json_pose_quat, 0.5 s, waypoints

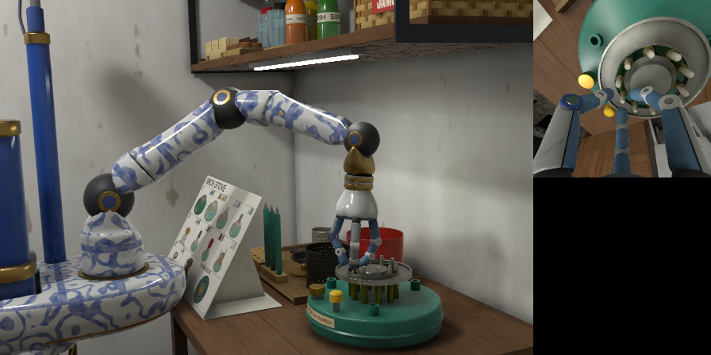R 507 -317 146, -10 -3 -99, 49 -87 -2, 28, tips 0 -22 147, 19 11 146, -19 11 147. Base. Camera -107 -1376 500, 37 92 -14, 93 -38 -3
{"arm": {"position": [0.507, -0.317, 0.146], "rotation": [0.002, 0.966, 0.253, -0.054], "gripper": 0.028, "thumb": [0.000, -0.022, 0.147], "index": [0.019, 0.011, 0.146], "middle": [-0.019, 0.011, 0.147]}, "base": [0.000, 0.000, 0.000]}

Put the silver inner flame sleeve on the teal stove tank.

{"arm": {"position": [0.539, -0.227, 0.167], "rotation": [0.002, 0.958, 0.285, -0.043], "gripper": 0.087, "thumb": [0.000, -0.051, 0.147], "index": [0.045, 0.026, 0.146], "middle": [-0.045, 0.026, 0.147]}}
